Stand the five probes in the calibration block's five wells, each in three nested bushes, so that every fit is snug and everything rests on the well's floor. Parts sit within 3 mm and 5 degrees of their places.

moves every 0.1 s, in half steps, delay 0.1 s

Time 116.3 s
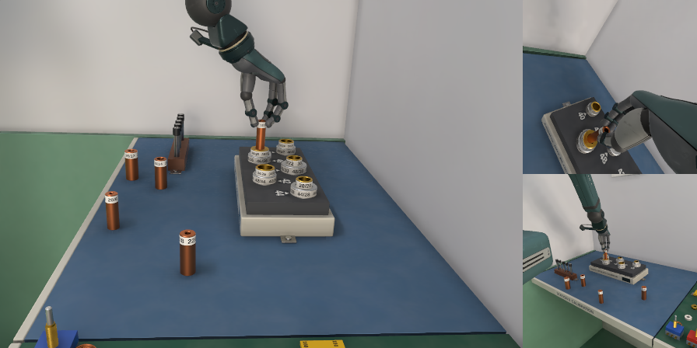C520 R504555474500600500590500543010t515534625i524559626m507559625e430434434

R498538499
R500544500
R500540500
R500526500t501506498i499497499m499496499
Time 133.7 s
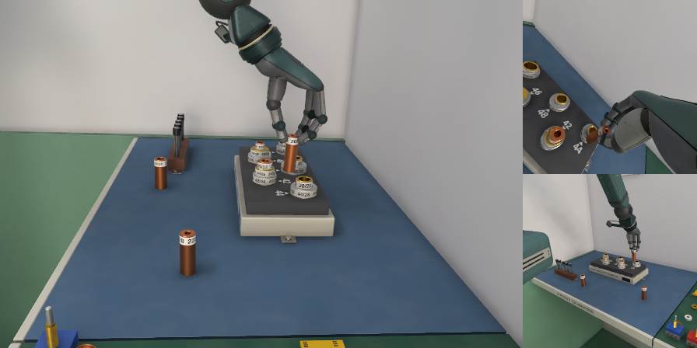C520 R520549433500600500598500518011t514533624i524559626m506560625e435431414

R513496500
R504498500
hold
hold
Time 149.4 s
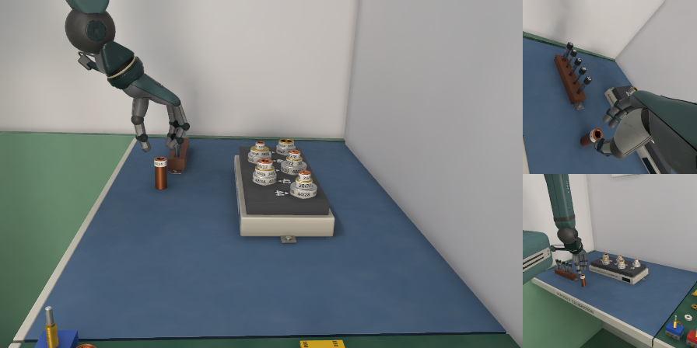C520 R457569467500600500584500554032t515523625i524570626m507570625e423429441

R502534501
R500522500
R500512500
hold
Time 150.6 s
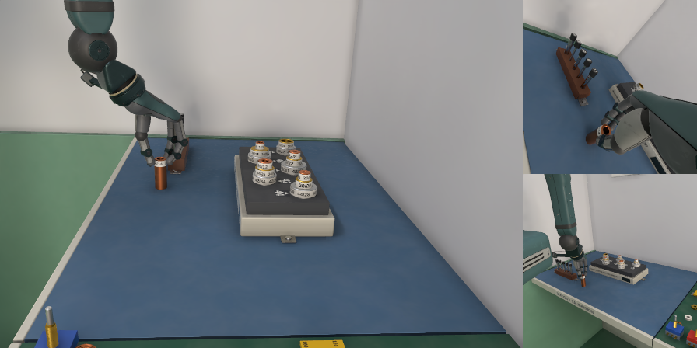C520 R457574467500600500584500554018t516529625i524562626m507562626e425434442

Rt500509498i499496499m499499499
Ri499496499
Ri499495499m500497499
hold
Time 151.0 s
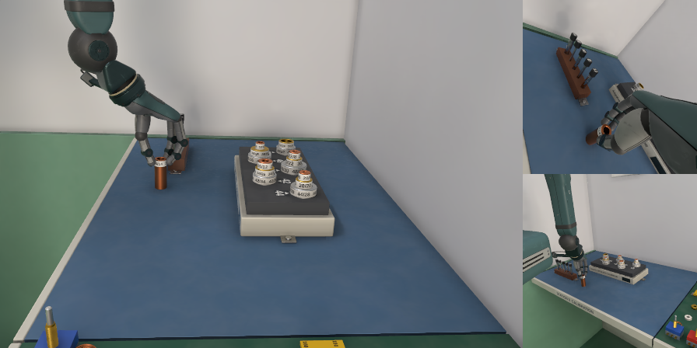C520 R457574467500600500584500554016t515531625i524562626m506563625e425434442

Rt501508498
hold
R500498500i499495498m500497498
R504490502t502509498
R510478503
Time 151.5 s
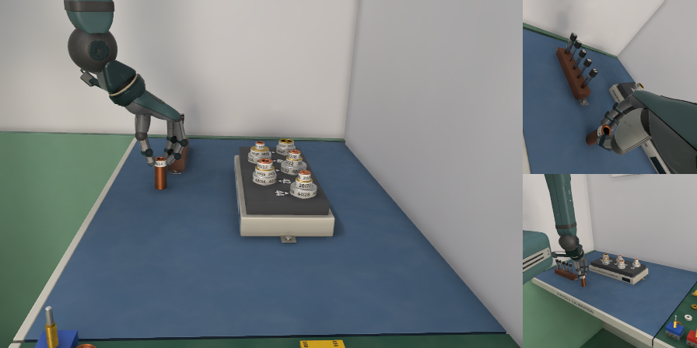C520 R457574467500600500584500554016t515531625i524561626m506562625e425433442

R527466510500502500500
R546456515
R565454523500504500500
R579454526500504500500
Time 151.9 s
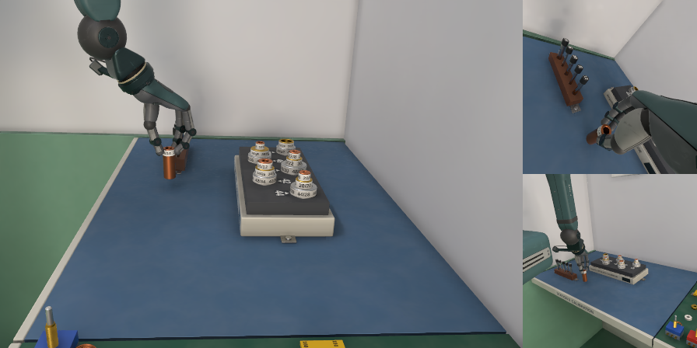C520 R464567470500600500585500553016t515531625i524562626m506562625e423428440

R588458531500504500500
R593458533500504500500
R594460532500504500500
R594460532501504498500
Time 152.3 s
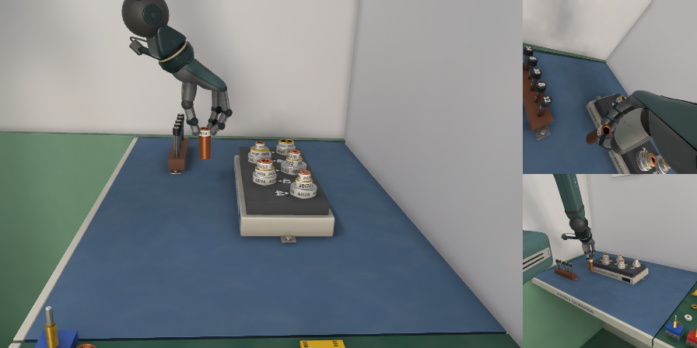C520 R482558477500600500586501550016t515531625i524562626m506562625e424428438

R594460532
R594462532501502498500
R591464532500502500500
R588468531500502500500
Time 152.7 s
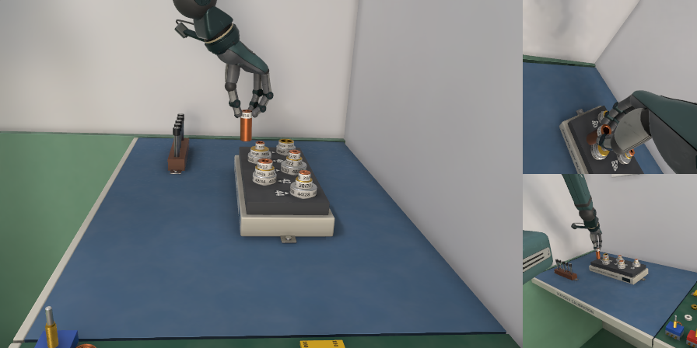C520 R501550483500600500587500549016t515531625i524562626m506562625e427433438

R576478527501502498500
R562492519501502498500
R537504511
R518510505
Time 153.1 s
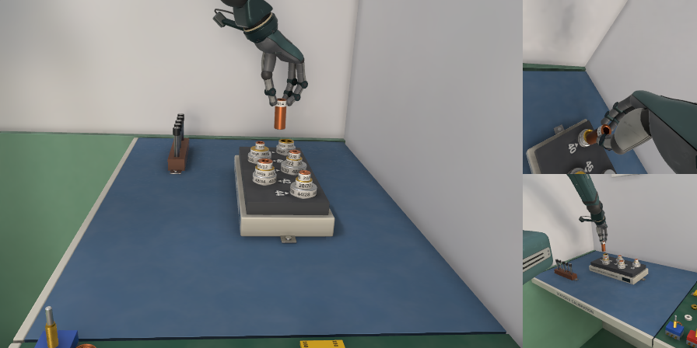C520 R516547489500600500588501547016t515531625i524562626m506562625e431442439

R505508503
R502502501
hold
hold
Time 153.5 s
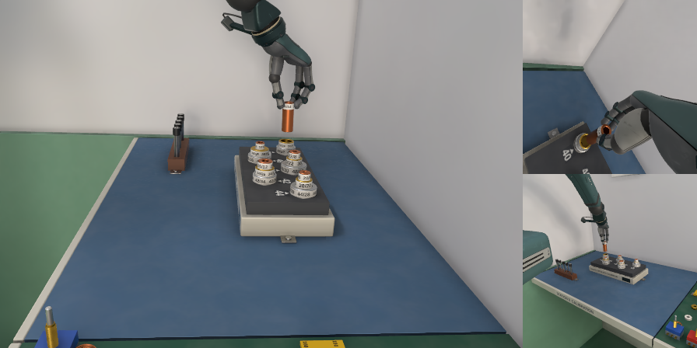C520 R517548489500600500588500547016t515531625i524562626m506562625e431443439

hold
R500510500
R499520502
R499524502
R499520502
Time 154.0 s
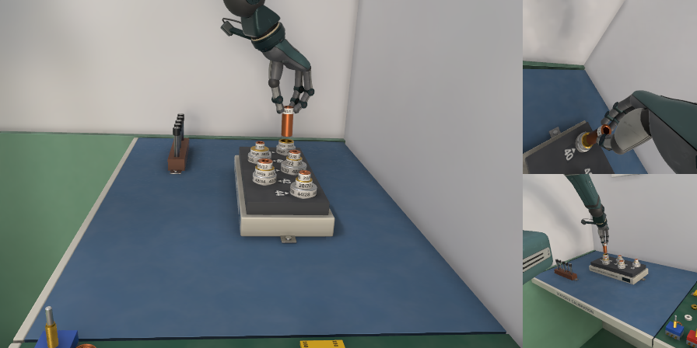C520 R517552489500600500588500547016t515531625i524562626m506562625e432446439

R500516500
R500514500
hold
hold
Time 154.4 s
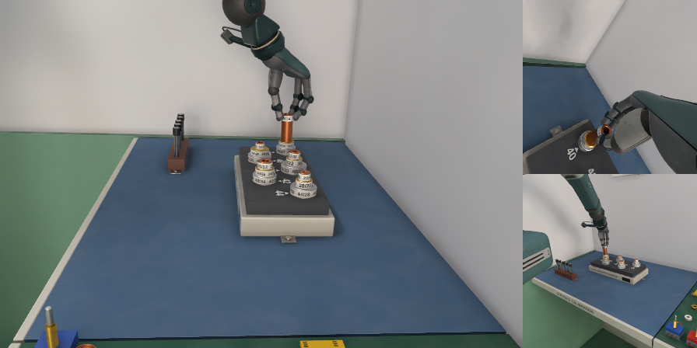C520 R517555490500600500588500547016t515531625i524562626m506562625e432448440

hold
hold
R501510498
R501522498
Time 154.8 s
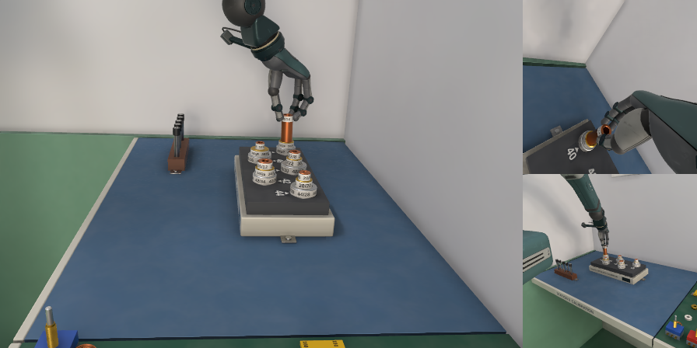C520 R517555490500600500588500547016t515531625i524562626m506562625e433448440

R501538498
R501544498
R501538498
R500526500t501507498i499495499m500498500
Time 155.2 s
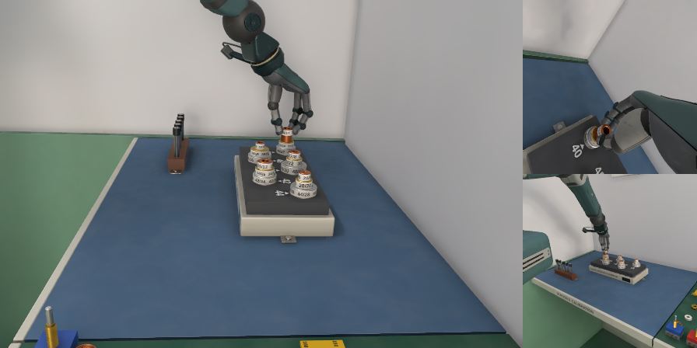C520 R518564489500600500588500547016t515531625i524562626m506562625e434455440

R500512500t500502500i500498500m500499500
Rt500499500i500501500m500501500
R498500499t500497500i500503500m500503500
Rt500495500i500505500m500505500
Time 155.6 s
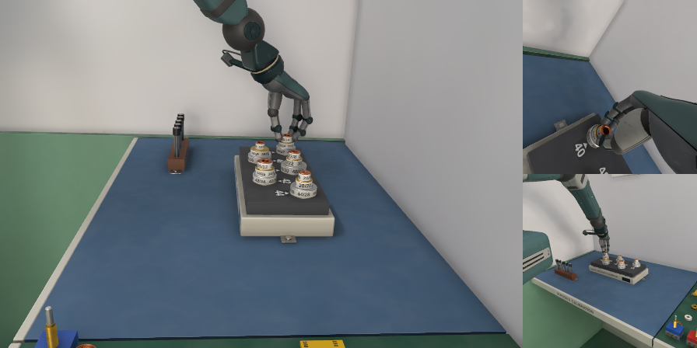C520 R518565489500600500588500547019t515529625i524563626m506564625e434456440

Ri500506500m500506500
R500500500t500497500i500504500m500503500
Ri499501499
Rm500499500
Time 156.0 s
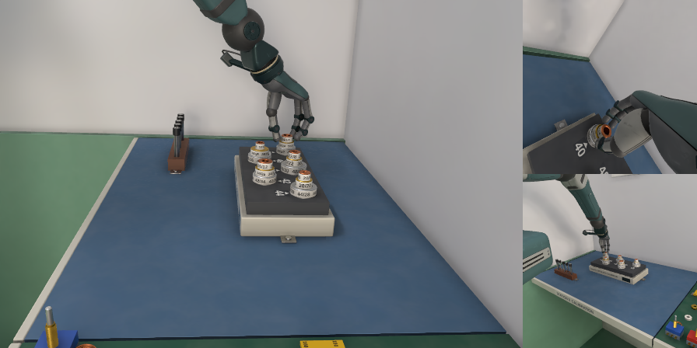C520 R518565489500600500588500547028t515525625i524568625m506569625e434456440

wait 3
R500488500
R496476503t500502499i500501500
R476466515500496500500i500499500m500499500
R453466529500492500500t500501500
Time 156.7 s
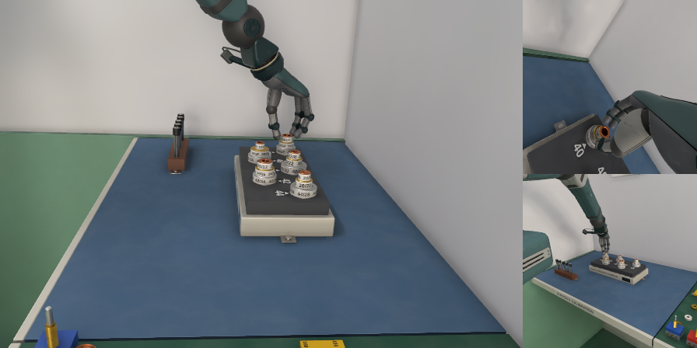C520 R517562490500600500588500548027t515526624i523568625m506568625e433452441

R431474545500488500500
R419486555500486500500
R412494560500484500500
R406498561500484500500
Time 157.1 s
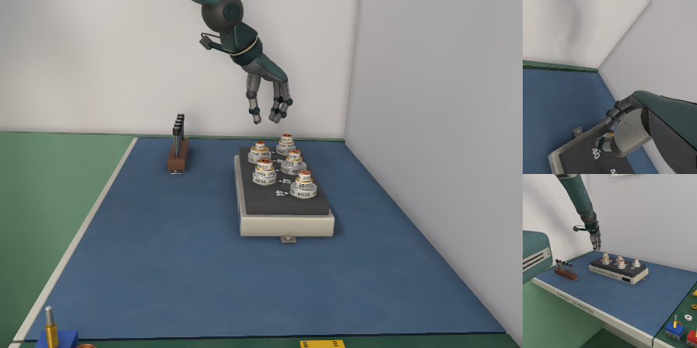C520 R502558499501600500583499555025t515526625i523567625m506567625e427443446

R404498562499482502500
R406498563499482502500
R407498564500482500500
R406500561500482500500
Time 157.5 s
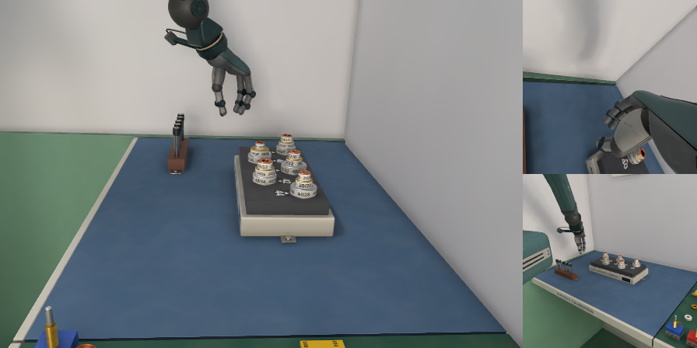C520 R483557511501600500576500565025t515526625i523567625m506567625e419437453

R406500561500482500500
R410498559499482502500
R423500552499486502500
R437500542500488500500
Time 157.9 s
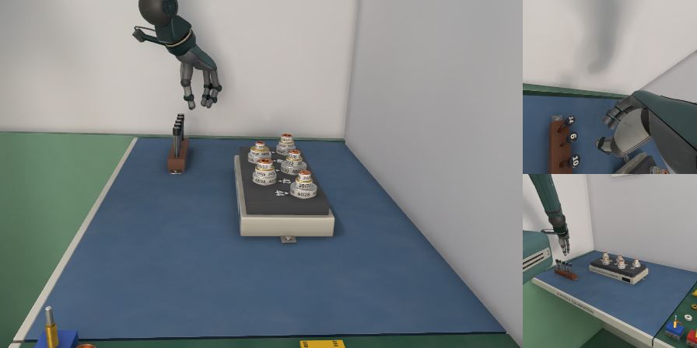C520 R464557523500600500566500575025t515526625i523567625m506567625e411435459

R457500529500492500500
R472498519500494500500
hold
hold
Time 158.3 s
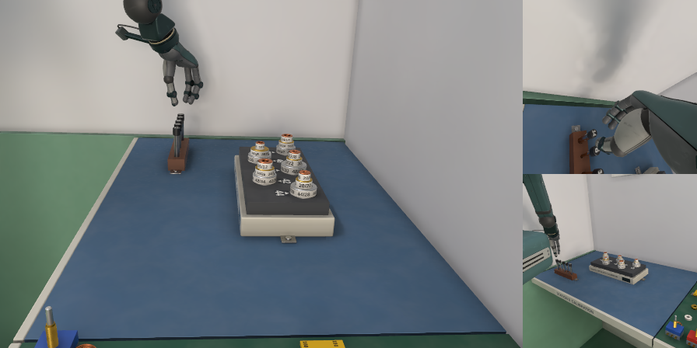C520 R456557529500600500562500579025t515526625i523567625m506567625e408435462

hold
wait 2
R499510502
R501520503
R503536504
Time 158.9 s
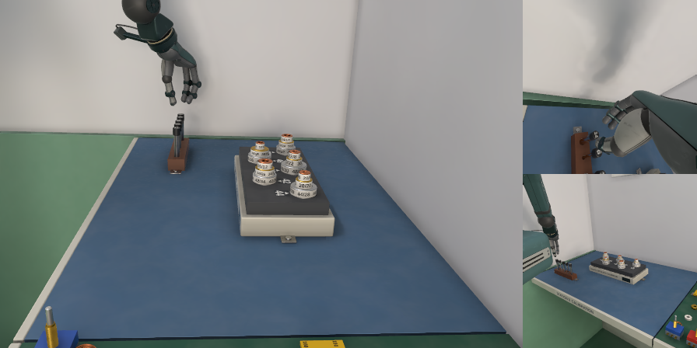C520 R456559529500600500562500579025t515526625i523567625m506567625e408436462

R504544502
R502538501
R500524500
R498512499
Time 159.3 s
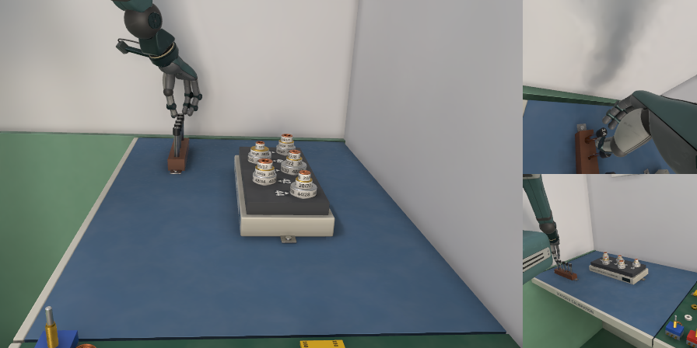C520 R457566529500600500562500579025t515527625i523567625m506567625e410442464

hold
R500500500
Rt500506500i500496500m500495500
hold
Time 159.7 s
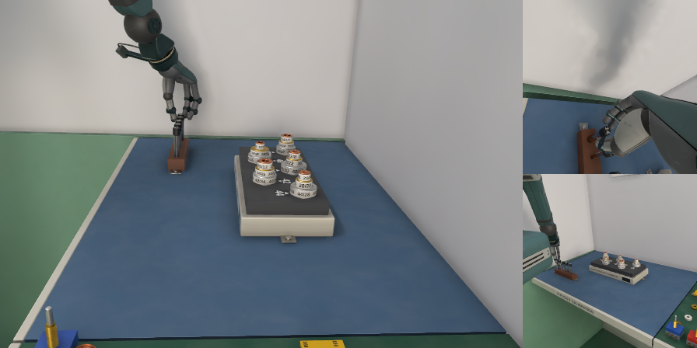C520 R456567529500600500562500579023t515528625i523566625m506566625e410443464

Rt500506500i500496500m500495500
Rt500505500i500496500m500495500
Rt500505500i500496500m500495500
Rt500505500i500496500m500495500
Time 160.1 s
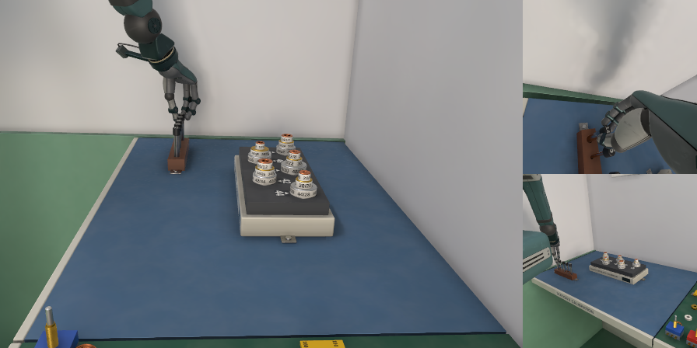C520 R456567529500600500562500579011t515534625i523561625m506560626e410443464

Rt500500499i500496500m500500499
Rt500505499i500499500m500498499
Rt500508497i500499499m500497498
Rt501507498i500500499m500497499
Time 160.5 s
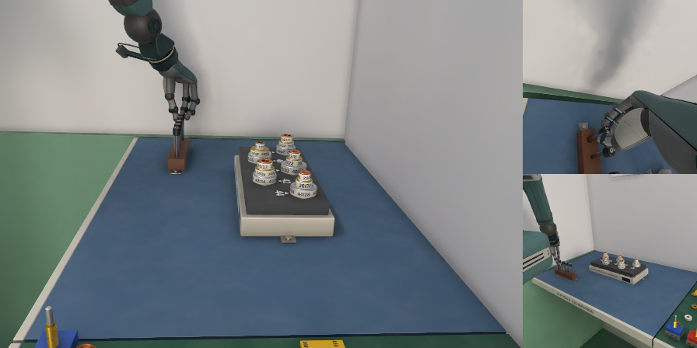C520 R456567529500600500562500579010t515535625i524560626m507559625e410443464

Rt500505498
Rt500504499i499498499
hold
R500498500
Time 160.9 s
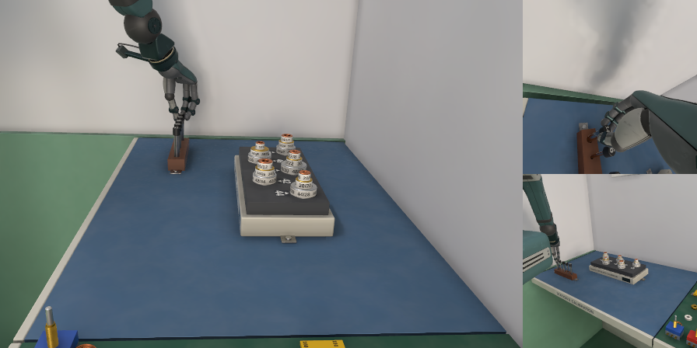C520 R457567529500600500562500579010t515535624i523560625m507559625e410443464

R500488500
R500474500
R500452500
R501438498t500505499i500498500
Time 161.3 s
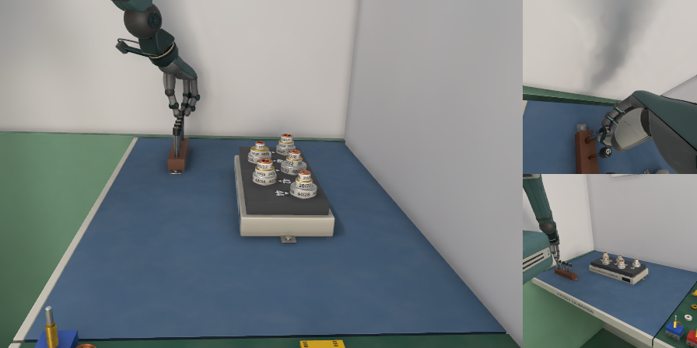C520 R457562529500600500562500579010t515535625i523560625m507559625e409439463

R503428499
R505424496500502500500t500506498
R515418490500504500500
R528422481500506500500
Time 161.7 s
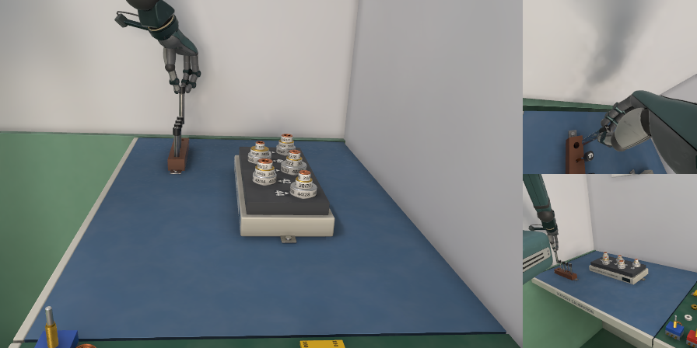C520 R458546528500600500563500578009t515535624i524560625m507559625e406427458

R554446465500512500500
R577474448499516502500
R592492438499518502500
R597496436500520500500
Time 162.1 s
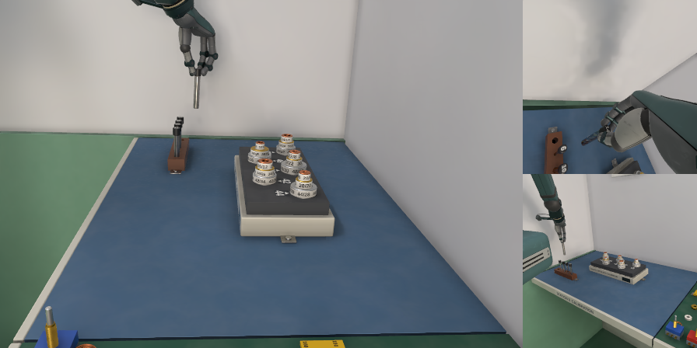C520 R472539519500600500571500571009t516535624i524560625m507559625e410424452

R596498433500520500500
R596498433500518500500
R597498432500518500500
R596498433501518498500
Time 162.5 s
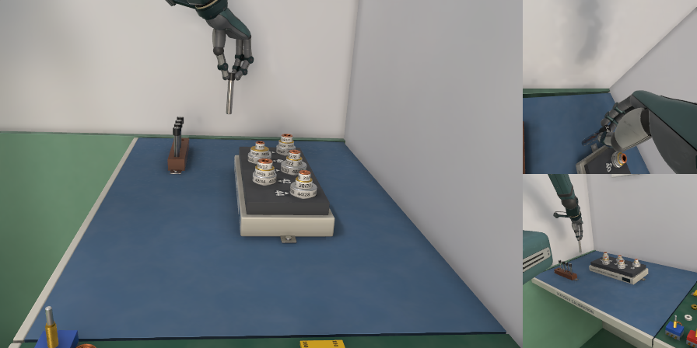C520 R492539506499600500580500560009t516535624i524560625m507559625e419427446

R596496433501518498500
R593496436500516500500
R582498444500514500500
R565500455500510500500
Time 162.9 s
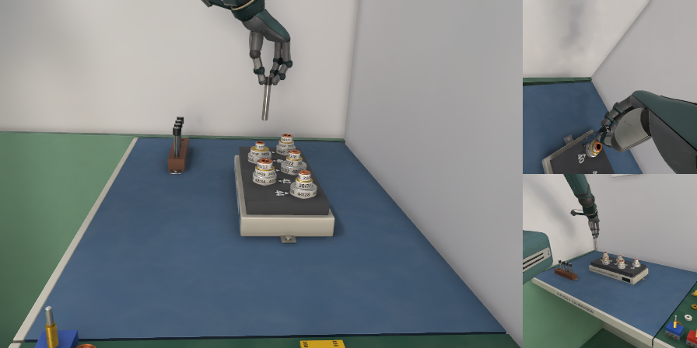C520 R511538494499600500586500550009t516535624i524560625m507559625e426433440

R544498469501506498500
R527498478501504498500
R513498489
hold
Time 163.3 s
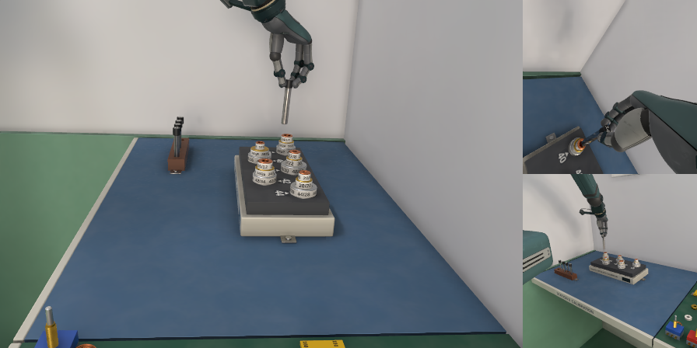C520 R517538489500600500588500547009t516535624i524560625m507559625e429436438

hold
R501500498500500500500
hold
R500500500
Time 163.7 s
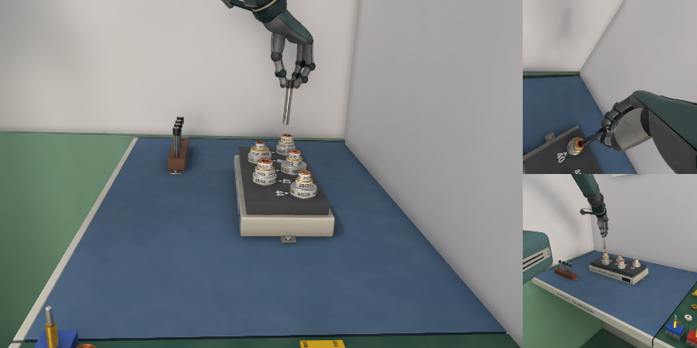C520 R517538489500600500588500547009t516535624i524560625m507559625e429436437

Rt500505499i499497499
hold
R500500500
R502506501
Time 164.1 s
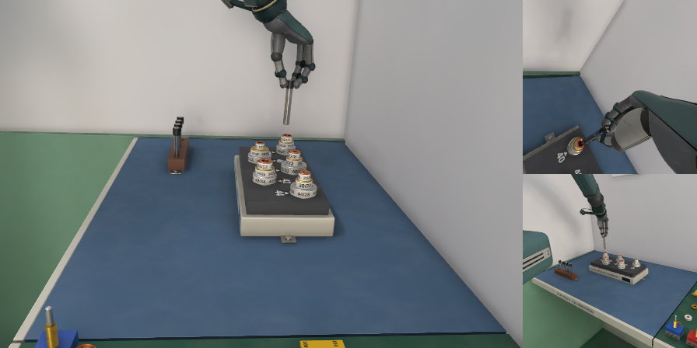C520 R517538489500600500588500547009t515535625i523560625m507559625e429436438

R504514502
R504522502
R504524502
R502522501
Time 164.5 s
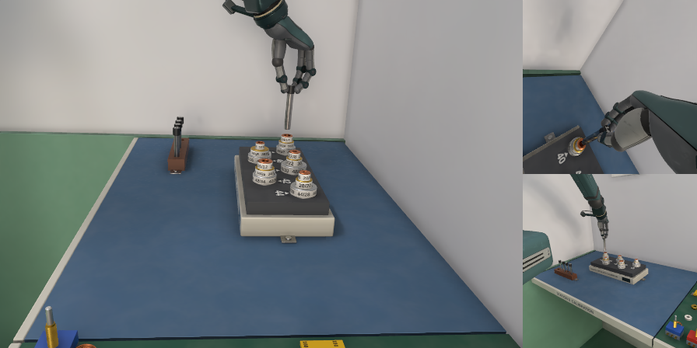C520 R518542489500600500588500547009t515535625i523560625m507559625e430439438

R502514501
R500510500
R500510500
hold
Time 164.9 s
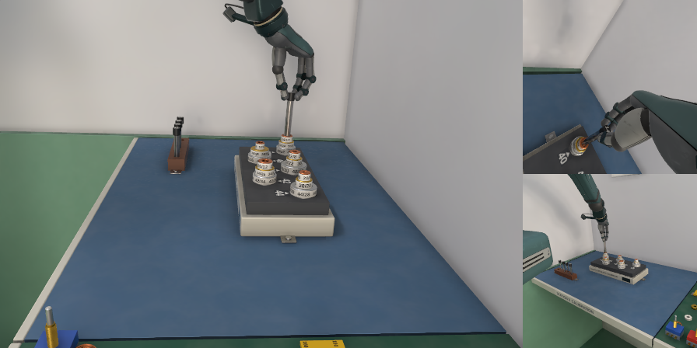C520 R518545490500600500588500547009t515535625i523560625m507559625e431442439

hold
hold
R496506498
R494518494
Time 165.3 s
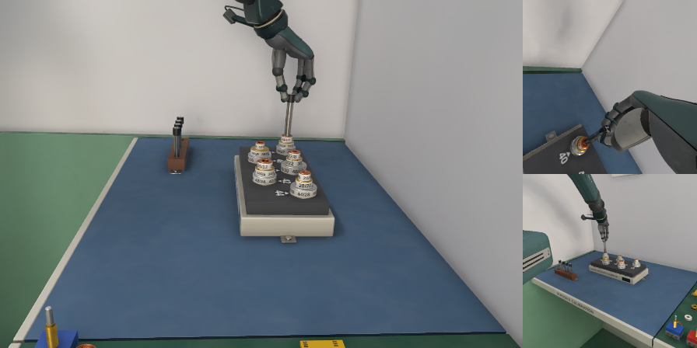C520 R518545490500600500588500547009t515535625i523560625m507559625e431442439

R494532494
R495542497
R498546499
R500544500
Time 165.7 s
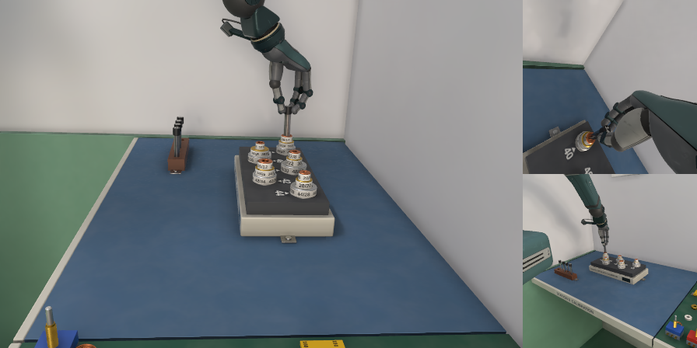C520 R517553489500600500588500547009t515535625i523560625m507559625e432446439

R498534499
R500520500t500504499i500498499m500498499
R500510500t500501500i500499500m500499500
Rt500499500i500501500m500501500
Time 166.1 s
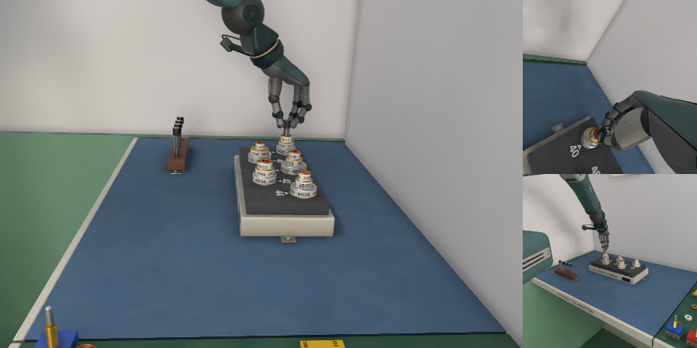C520 R517559489500600500588500547010t515535625i523560625m507559625e433450440

Rt500497500i500503500m500503500
Rt500495500i500505500m500505500
hold
Rt500496500i500502500m500503500
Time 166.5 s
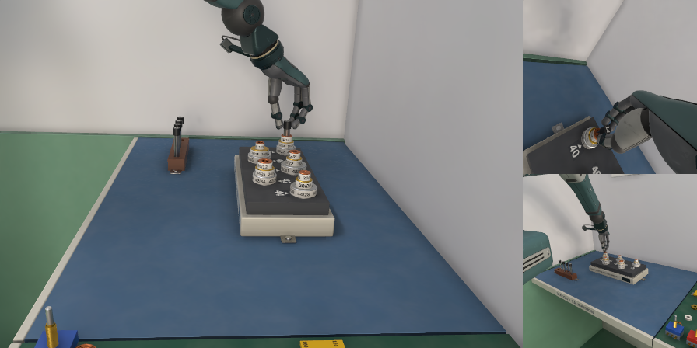C520 R517559489500600500588500547019t515530625i523565625m507564625e433450440

Rt500498500
Ri500499500
hold
Rt500500499
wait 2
R500490500
R496478503t500498500i500503500m500502500
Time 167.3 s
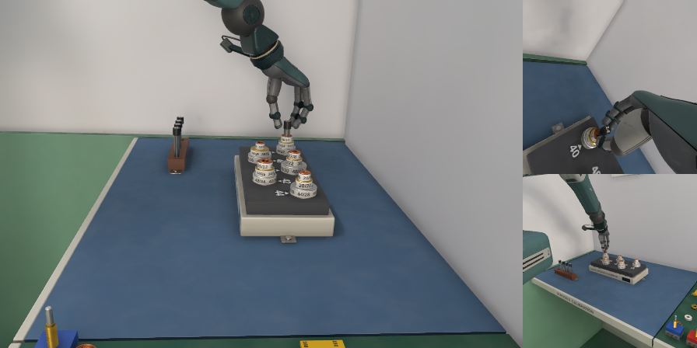C520 R517559489500600500588500547021t515529624i523564625m507565625e433450440

R481466510500496500500
R459464521500494500500
R434478535500490500500
R417498546500486500500
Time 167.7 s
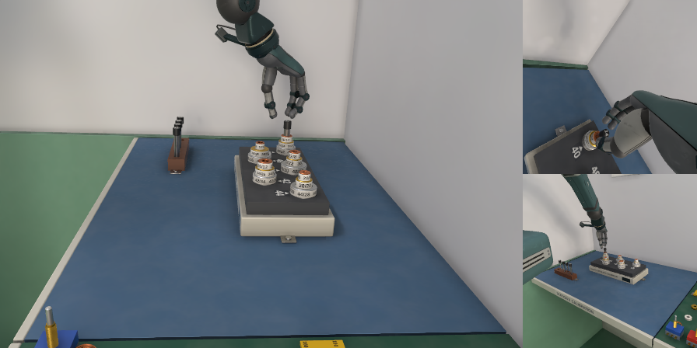C520 R512552492500600500587499549025t515527624i523567625m507567625e429441441

R409508552500484500500
R407510552499484502500
R405510552499484502500
R405510552500484500500
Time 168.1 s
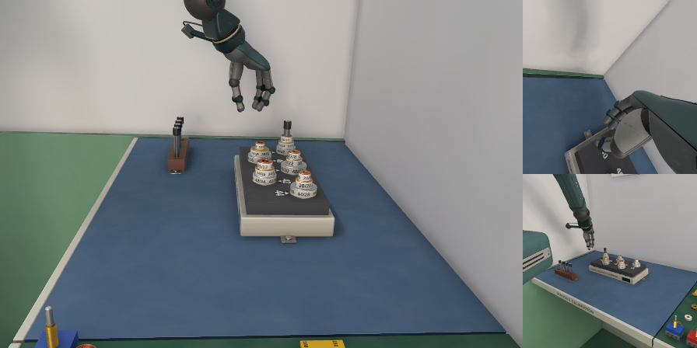C520 R493554502500600500581500559025t515527624i523567625m507567625e422435447

R406510554500484500500
R407510555500482500500
R408510553499482502500
R411508548499484502500
